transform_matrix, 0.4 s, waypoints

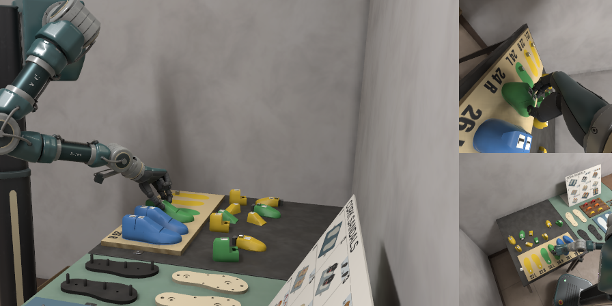R 303 -179 66, 44 -32 -84, 72 69 11, 26, tips 15 27 124, 24 69 125, 6 65 125, -10 43 56, -22 42 51. Base. Camera -245 -1389 511, 53 82 -21, 85 -53 4
matrix: -0.539 0.719 0.440 0.303 0.653 0.686 -0.322 -0.179 -0.533 0.114 -0.839 0.066; gripper: 0.026; thumb: 0.015 0.027 0.124; index: 0.024 0.069 0.125; middle: 0.006 0.065 0.125; ring: -0.010 0.043 0.056; little: -0.022 0.042 0.051
base: 0.000 0.000 0.000

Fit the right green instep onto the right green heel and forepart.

matrix: -0.564 0.711 0.420 0.304 0.652 0.695 -0.302 -0.191 -0.506 0.104 -0.856 0.088; gripper: 0.036; thumb: 0.015 0.020 0.124; index: 0.024 0.075 0.125; middle: 0.006 0.074 0.125; ring: -0.010 0.043 0.057; little: -0.022 0.042 0.052
